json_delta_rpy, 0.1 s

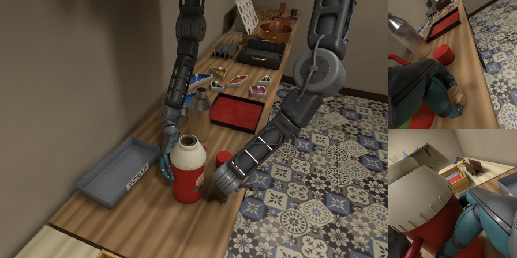R 385 82 109, -2 88 -47, 100 3 1, 96, tips 15 -14 122, 21 103 125, 4 101 126, -12 97 122. L 310 210 33, 1 0 -100, 72 69 1, 42, tips 15 -15 125, 24 -72 125, 7 -71 125, -10 -43 56. Base. Camera 815 550 802, -55 -55 -63, -72 70 3

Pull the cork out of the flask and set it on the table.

{"right": {"grip": 0.90}, "left": {"position": {"x": 0.3, "y": 0.1, "z": 12.9}, "grip": 0.85, "thumb": {"thumb_x": 0.0, "thumb_y": 3.9, "thumb_z": 0.5}, "index": {"index_x": 0.0, "index_y": -5.7, "index_z": 0.0}, "middle": {"middle_x": 0.0, "middle_y": -5.8, "middle_z": 0.0}, "ring": {"ring_x": 0.0, "ring_y": 0.7, "ring_z": 2.8}}}
